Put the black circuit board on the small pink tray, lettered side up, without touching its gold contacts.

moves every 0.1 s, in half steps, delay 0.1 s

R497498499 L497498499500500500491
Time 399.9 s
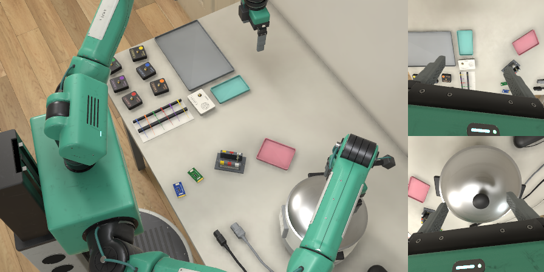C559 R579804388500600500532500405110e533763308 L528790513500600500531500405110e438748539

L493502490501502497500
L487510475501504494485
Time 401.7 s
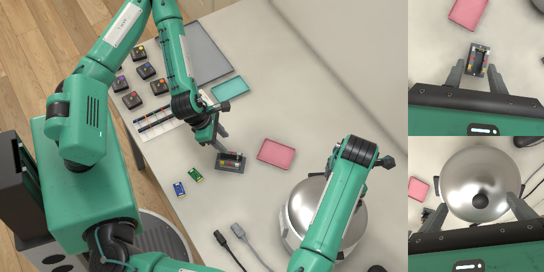C559 R579804387500600500532500405110e533763308 L507845447553585491485499401044e456765536

L513520494500506490500
L503508498
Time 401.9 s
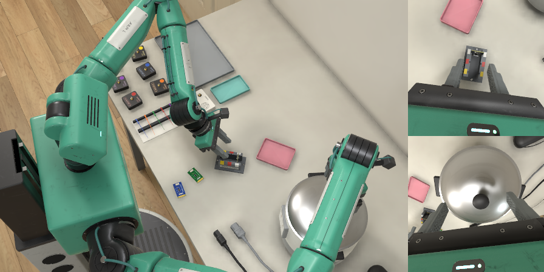C559 R579804388500600500532500405110e533763308 L509847446556582490483500401044e458768536

hold
hold
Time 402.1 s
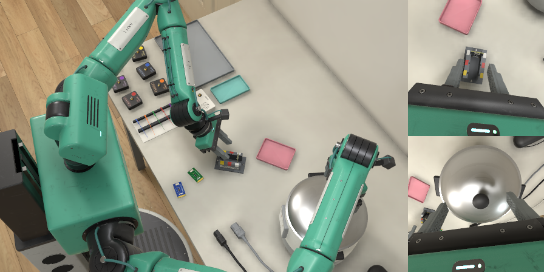C559 R579804387500600500532500405110e533763308 L509847446556582490483500402044e458769536

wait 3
L498498501
Le498494501
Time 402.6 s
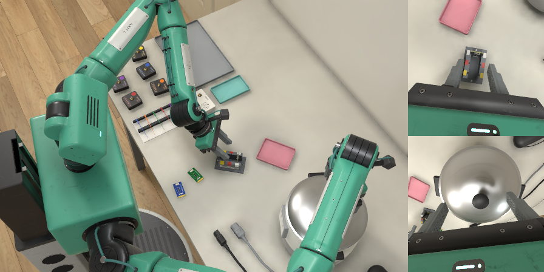C559 R579804387500600500532500405110e533763308 L509847446556582490483500402044e458769536

hold
hold
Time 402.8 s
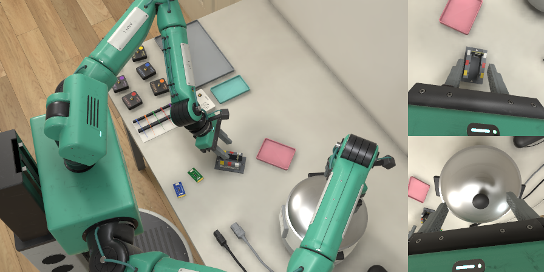C559 R579804388500600500532500405110e533763308 L509847446556582490483500402044e458768536

L509510496502502499500
L520520494
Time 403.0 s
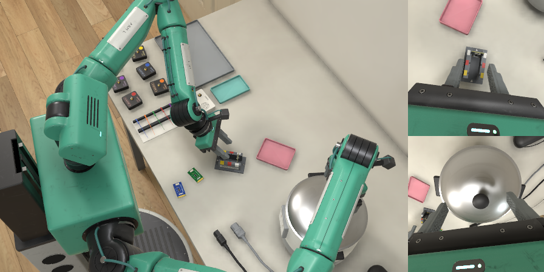C559 R579804388500600500532500405110e533763308 L510848446556582490482500402044e459769535

L524526493
L524528493499500498500
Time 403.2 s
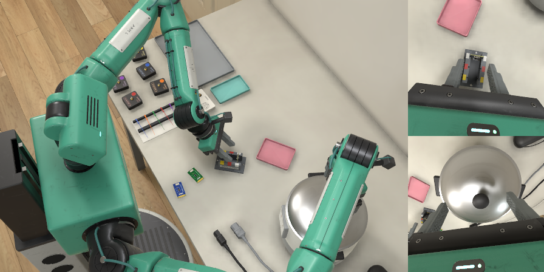C559 R579804388500600500532500405110e533763308 L513851445556582490482501402044e461771534

L517524493
L512518496
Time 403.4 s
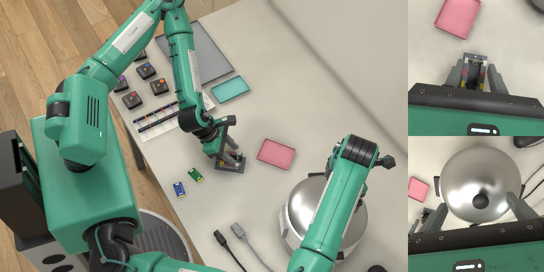C559 R579804388500600500532500405110e533763308 L515854444557582490482500402044e463774533

L506510498
L503504501
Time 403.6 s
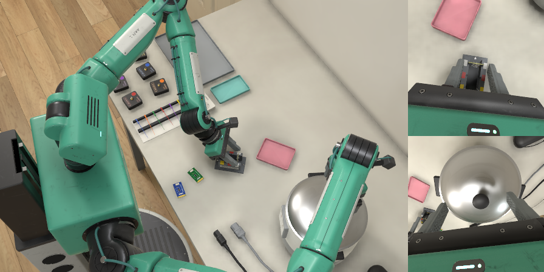C559 R579804388500600500532500405110e533763308 L516856444557582490482500402044e464775533

Le502496496
hold
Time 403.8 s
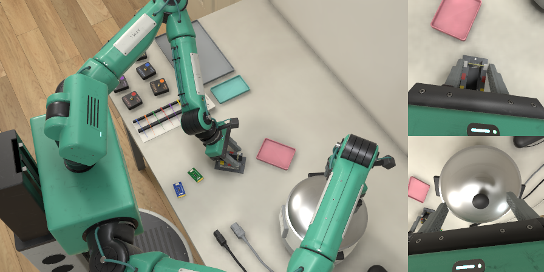C559 R579804388500600500532500405110e533763308 L516856444557582490482500402044e464774533

hold
L497500499500502500479
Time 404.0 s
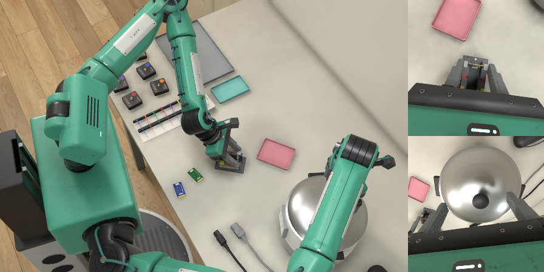C559 R579804387500600500532500405110e533763308 L516856444557582490482500402044e464774532

hold
L497498499500500500500
